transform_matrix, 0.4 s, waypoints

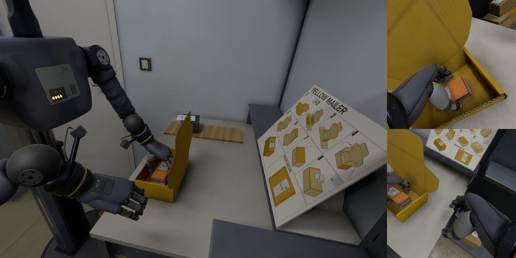R 462 -201 170, -9 33 -94, 97 26 0, 59, tips 15 10 124, 21 84 125, 4 84 125, -13 85 121, -28 87 109. L 445 52 55, 0 0 -100, -100 -5 0, 67, tips 15 -5 124, 21 -87 125, 4 -87 125, -12 -87 122, -28 -87 109. Base. Camera 702 -480 564, -21 86 -47, 97 26 4
right matrix: -0.242 0.966 -0.088 0.462 0.909 0.257 0.328 -0.201 0.339 -0.001 -0.941 0.170; gripper: 0.059; thumb: 0.015 0.010 0.124; index: 0.021 0.084 0.125; middle: 0.004 0.084 0.125; ring: -0.013 0.085 0.121; little: -0.028 0.087 0.109
left matrix: 0.046 -0.999 -0.001 0.445 -0.999 -0.046 -0.001 0.052 0.001 0.001 -1.000 0.055; gripper: 0.067; thumb: 0.015 -0.005 0.124; index: 0.021 -0.087 0.125; middle: 0.004 -0.087 0.125; ring: -0.012 -0.087 0.122; little: -0.028 -0.087 0.109
base: 0.000 0.000 0.000

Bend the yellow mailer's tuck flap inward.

right matrix: -0.195 0.970 -0.148 0.464 0.898 0.237 0.370 -0.196 0.394 -0.060 -0.917 0.175
left matrix: 0.046 -0.999 -0.001 0.446 -0.999 -0.046 -0.001 0.052 0.001 0.001 -1.000 0.065; gripper: 0.068; thumb: 0.015 -0.006 0.124; index: 0.021 -0.088 0.125; middle: 0.004 -0.088 0.125; ring: -0.013 -0.089 0.122; little: -0.027 -0.091 0.109
